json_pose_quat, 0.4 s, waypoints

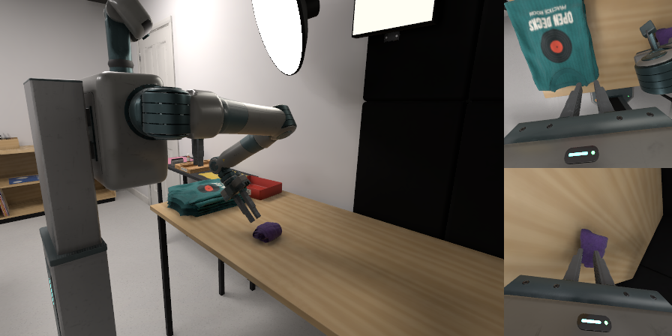R 488 -69 67, 19 -63 -75, 21 -72 66, 26. L 423 240 248, 0 0 -100, 0 -100 0, 30. Base. Camera -214 -867 512, 64 74 -22, 76 -65 0
{"right": {"position": [0.488, -0.069, 0.067], "rotation": [0.350, 0.926, 0.131, 0.051], "gripper": 0.026}, "left": {"position": [0.423, 0.240, 0.248], "rotation": [0.002, -1.000, 0.000, -0.001], "gripper": 0.030}, "base": [0.000, 0.000, 0.000]}

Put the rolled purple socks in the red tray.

{"right": {"position": [0.493, -0.086, 0.097], "rotation": [0.190, 0.974, 0.117, 0.027]}, "left": {"rotation": [0.003, -1.000, 0.000, -0.001]}}
